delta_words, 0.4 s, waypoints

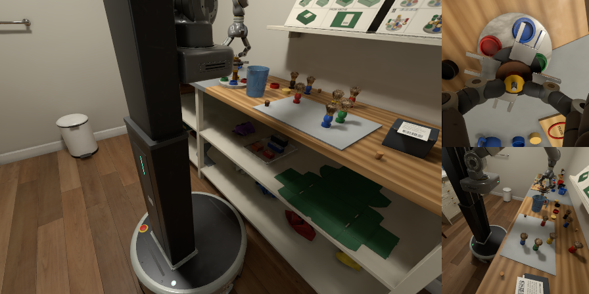R 98 210 1315, 0 100 0, -99 0 -14, 22, tips 0 -25 158, 30 119 162, 0 20 160, -30 119 162. Base. Camera 1226, 2 55 84, 100 -3 0

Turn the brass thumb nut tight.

R right 1 cw 10 close 16t500505498i500490507m500492497r500490508 B500500500
